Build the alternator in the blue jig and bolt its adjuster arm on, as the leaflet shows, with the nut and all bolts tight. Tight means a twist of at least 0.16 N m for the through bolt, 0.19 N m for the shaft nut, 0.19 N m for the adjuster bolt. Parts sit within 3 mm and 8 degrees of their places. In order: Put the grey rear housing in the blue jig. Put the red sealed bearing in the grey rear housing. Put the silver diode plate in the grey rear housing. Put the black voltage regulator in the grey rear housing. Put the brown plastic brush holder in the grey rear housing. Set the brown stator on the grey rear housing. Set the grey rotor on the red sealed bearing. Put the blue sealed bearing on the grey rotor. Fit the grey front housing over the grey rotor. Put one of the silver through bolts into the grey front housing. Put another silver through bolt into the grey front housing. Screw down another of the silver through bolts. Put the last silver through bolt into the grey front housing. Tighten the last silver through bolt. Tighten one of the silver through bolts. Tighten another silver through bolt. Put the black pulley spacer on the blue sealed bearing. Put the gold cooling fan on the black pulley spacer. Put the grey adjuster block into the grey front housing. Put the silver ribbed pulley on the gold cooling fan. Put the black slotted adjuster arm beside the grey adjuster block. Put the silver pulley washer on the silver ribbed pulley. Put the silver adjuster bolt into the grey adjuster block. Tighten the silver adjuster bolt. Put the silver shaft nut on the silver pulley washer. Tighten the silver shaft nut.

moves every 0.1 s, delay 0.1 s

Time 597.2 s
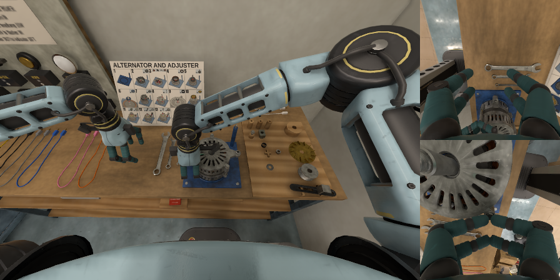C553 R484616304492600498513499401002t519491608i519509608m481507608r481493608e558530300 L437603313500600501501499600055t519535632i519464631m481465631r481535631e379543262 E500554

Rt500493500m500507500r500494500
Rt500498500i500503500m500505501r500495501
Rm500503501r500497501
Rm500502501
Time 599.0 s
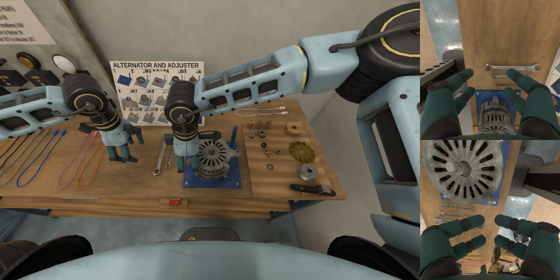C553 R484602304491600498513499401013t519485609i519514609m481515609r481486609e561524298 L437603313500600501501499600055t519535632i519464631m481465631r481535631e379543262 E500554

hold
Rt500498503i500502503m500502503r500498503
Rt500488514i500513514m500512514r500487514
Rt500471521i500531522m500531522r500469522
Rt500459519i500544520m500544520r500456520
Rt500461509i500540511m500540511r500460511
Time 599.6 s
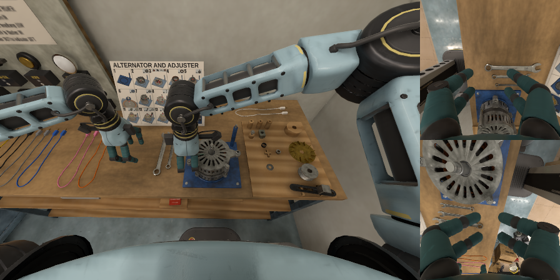C553 R483602304491600498513499401035t518474622i519525621m481525621r481475621e561524298 L437603313500600501501499600055t519535632i519464631m481465631r481535631e379543262 E500554

Ri500524503m500524503r500476503
Rt500489499i500513499m500513499r500487499
hold
Rt500499500
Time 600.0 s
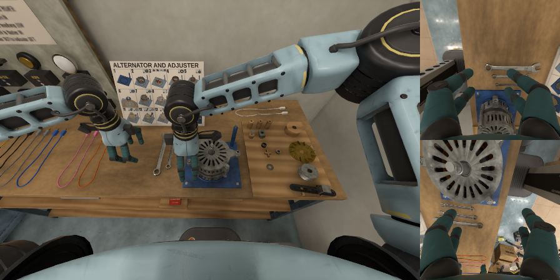C553 R483602304491600498513499401111t518435631i519563632m481563632r481437632e561524298 L437603313500600501501499600055t519535632i519464631m481465631r481535631e379543262 E500554

R501496499t500512500i500489500m500489500r500511500
R501490499r500511500
R505482501500499500500t500511499r500510499
R512475504500497501500t500510499i500491499m500491499r500509499
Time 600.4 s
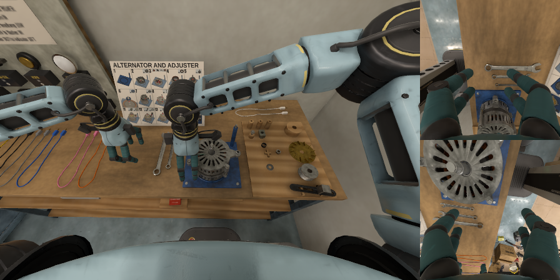C553 R483601304491600498513499401098t518443632i519558632m481558632r481442632e561523298 L437603313500600501501499600055t519535632i519464631m481465631r481535631e379543262 E500554

R525475510500493502500t500512500i500490499m500490499r500510499e528492494
R542482517500489502500t500513500i500490499m500490499r500511499
R557490525500485503500t500513500i500489500m500489500r500512500
R568496530499481503500t500512500i500488500m500488500r500513500
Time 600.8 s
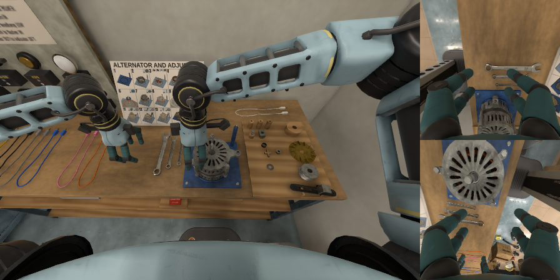C553 R490593307490599498519500402074t519456631i519547631m481547631r481453631e570521296 L437603313500600501501499600055t519535632i519464631m481465631r481535631e379543262 E500554

R574499533498479504500t500512500i500488500m500488500r500513500
R577500534498479503500t500512500i500488500m500488500r500512500
R578501534498479503500t500505500i500488500m500488500r500512500
R578501535498478503500t500505500i500490500m500490500r500505500
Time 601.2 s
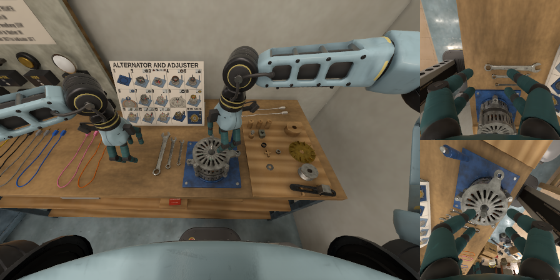C554 R512592318486599494540500408047t519471631i519534631m481534631r481467631e590526292 L437603313500600501501499600055t519535632i519464631m481465631r481535631e379543262 E500554

R578501535498478503500i500495500m500495500r500505500e536517480
R578501535498478503500i500497499m500497499r500503499e527514483
R576501534498479502500t500509498i500487497m500487497r500514497
R572502531498480502500t500503499i500495499m500495499r500504499
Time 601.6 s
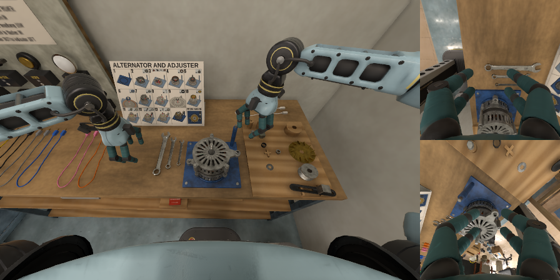C553 R537592329484598488561500421034t519476631i519526631m481526631r481473631e604533285 L436603313500600501501499600055t519535632i519464631m481465631r481535631e379543262 E500554

R561508526498483501500t500499501i500500501m500500501r500500501
R546516519498487501500t500495501i500505501
R529526512499492500500i500504501m500504501
R515536506t500499500
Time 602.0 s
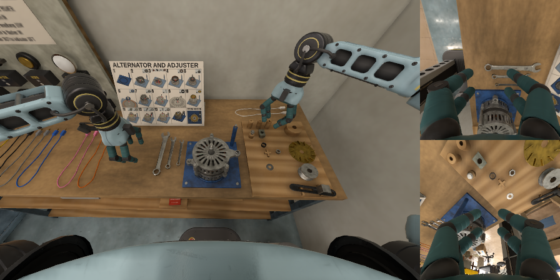C553 R558594338484597482576500435029t519477631i519522631m481522631r481477631e607537283 L436602313500600501501499600055t519535632i519464631m481465631r481535631e379543262 E500554

R506543502
R502547500
R501548499e496515506
R501548499
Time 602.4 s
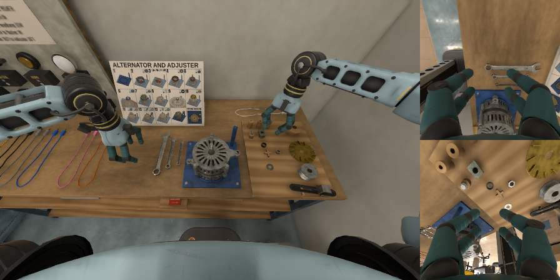C553 R562607340485597480578500438031t519476631i519524631m481524631r481476631e607542284 L436602313500600501501499600055t519535632i519464631m481465631r481535631e379543262 E500554

R500547499
R500544498
R500537498
R500527498
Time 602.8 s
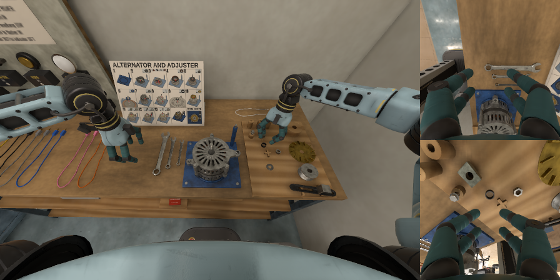C554 R562623340485597480578500438031t519476631i519524631m481524631r481476631e605547286 L436602313500600501501499600055t519535632i519464631m481465631r481535631e379543262 E500554

R500517499
hold
hold
hold
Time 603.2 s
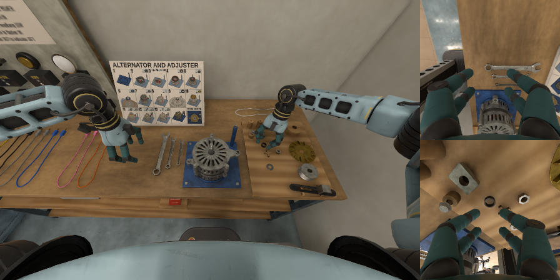C554 R562631340485597481578500438031t519476631i519524631m481524631r481476631e604550287 L436602313500600501501499600055t519535632i519464631m481465631r481535631e379543262 E500554

hold
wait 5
R500503499
R500506499500499500500
R499510499
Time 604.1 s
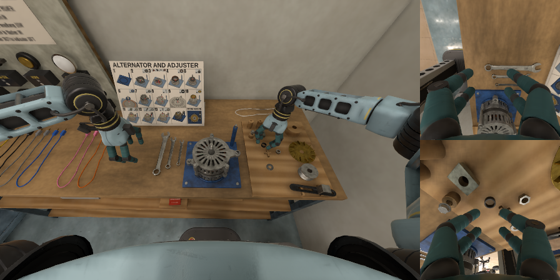C553 R562631340485597481578500438031t519476631i519524631m481524631r481476631e604550287 L436602313500600501501499600055t519535632i519464631m481465631r481535631e379543262 E500554

R499513499
R500514499
R500515499
R500512499
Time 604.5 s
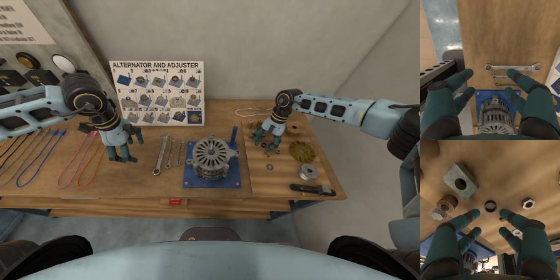C554 R562636340485597480579500438031t519476631i519524631m481524631r481476631e603552288 L436602313500600501501499600055t519535632i519464631m481465631r481535631e379543262 E500554

R500509499
hold
hold
hold
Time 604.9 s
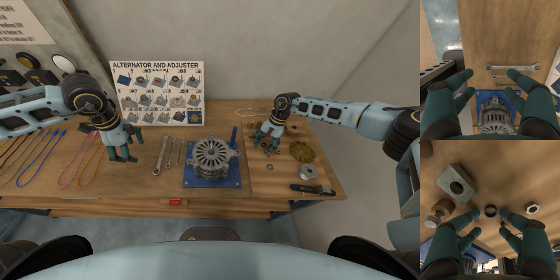C553 R562638340485597481579500438031t518476631i519524631m481524631r481476631e602554288 L436602313500600501501499600055t519535632i519464631m481465631r481535631e379543262 E500554

R501500498t500505500i500495500m500495500r500505500
hold
Rm500495500r500505500
Rt500505500i500495500m500495500r500505500
R501500499t500505500i500495500m500495500r500505500
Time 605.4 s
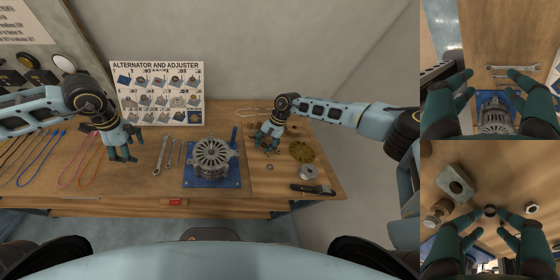C553 R562638340485597481579500438022t518481631i519519631m481519631r481481631e603554288 L436602313500600501501499600055t519535632i519464631m481465631r481535631e379543262 E500554

Rt500505500i500495500m500495500r500505500
R501500499t500499500i500500499m500495500r500505500
Rt500499500m500495500r500505500
Rm500495500r500505500
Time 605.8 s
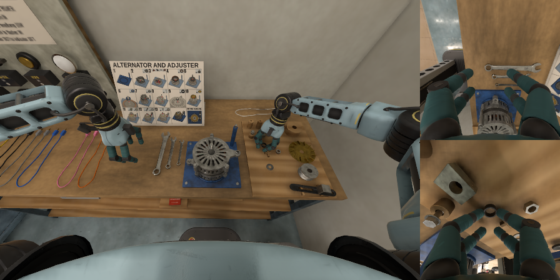C553 R562638340485597481579500438020t518483631i519519631m481514631r481486631e603554288 L436602313500600501501499600055t519535632i519464631m481465631r481535631e379543262 E500554

Rm500495500r500505500
Ri500501500m500495500r500505500
Rm500495500r500505500
Rm500495500r500505500
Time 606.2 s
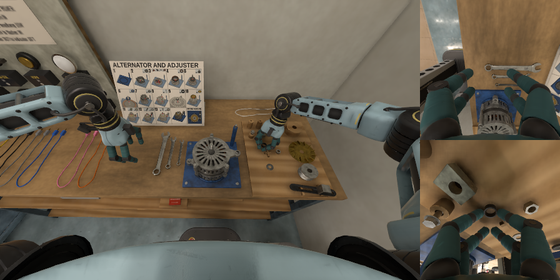C553 R562638340485597481579500438021t518482631i519520631m481508631r481492631e603554288 L436602313500600501501499600055t519535632i519464631m481465631r481535631e379543262 E500554

Rt500504499i500496499m500496498r500504498
R500497499t500508498i500490498m500492496r500509496
R500491499t500509497i500487496m500489494r500511494
R500478499t500506498i500490498m500491496r500509496
R500463499t500503499i500494498m500495498r500506497
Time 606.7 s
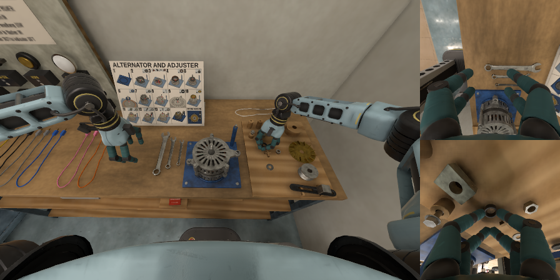C554 R562638340485597481579500438017t518485631i519518631m481506631r481494631e603554288 L436602313500600500501500600055t519535632i519464631m481465631r481535631e379543262 E500554

R500449499i500498499m500496498r500505498e506477495
R500439499t500501500i500499500m500494497r500506497
R500433499t500501501i500500502m500498500r500502500
R500431499t500502501i500500502
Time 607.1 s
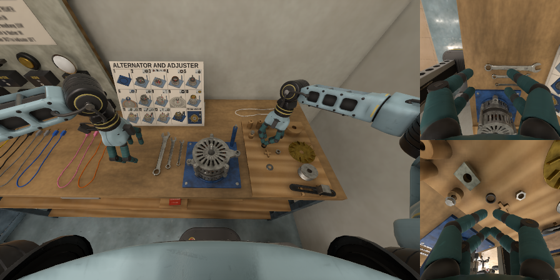C554 R562624340485597481579500438008t518489630i519512629m481506631r481494631e606548286 L436603313500600500501500600055t519535632i519464631m481465631r481535631e379543262 E500554

R499432498i500499502
R497437497t500503501i500497501
R490447494t500504500i500496500
R479461490t500504500i500495500
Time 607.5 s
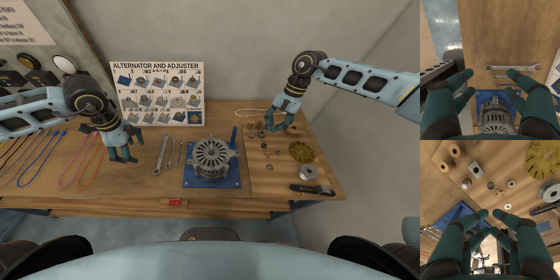C553 R562602340485597482579501438004t518491631i519511631m481507632r481493632e607540283 L436603313500600500501500600055t519535632i519464631m481465631r481535631e379543262 E500554

R466475485t500504500i500495500e490486505
R454487480i500495500
R445495476t500503499i500495498m500493497r500507497
R440498474t500507497i500490495m500487495r500512495
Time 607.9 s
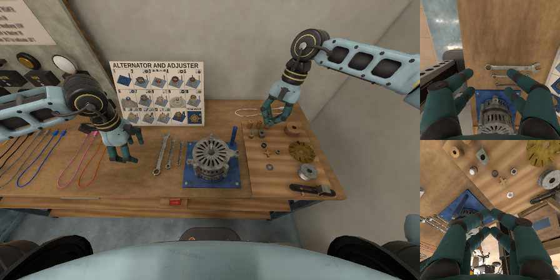C553 R552591336485597481579500438000t518494631i519508632m481507632r481493632e605535284 L436603313500600501501499600055t519535632i519464631m481465631r481535631e379543262 E500554

R439499473t500508496i500488494m500485494r500514494
R438500473m500486494
R438500473e471492517
R438500473r500514493
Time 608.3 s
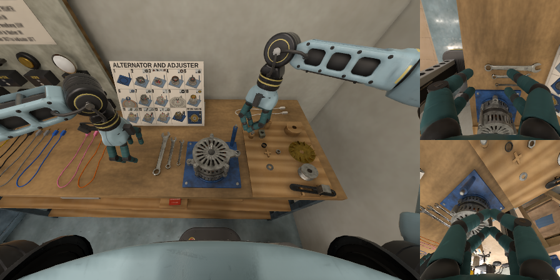C553 R532591328486597481579499438000t518495631i519507631m481505632r481494632e599533289 L436603313500600501501499600055t519535632i519464631m481465631r481535631e379543262 E500554

R439500473
R441500473
R447501476
R458504481
